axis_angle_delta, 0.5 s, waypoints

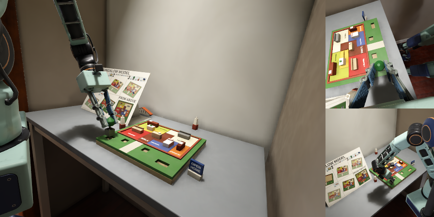R 319 153 91, 15 -52 -84, -96 -27 0, 30. Base. Camera 109 -352 283, 66 71 -24, 74 -66 10

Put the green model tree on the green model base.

position: 0.0 -0.1 -0.3; rotation: -0.62 -0.29 -0.73 0.3; gripper: 0.0
base: 0.0 0.0 0.0
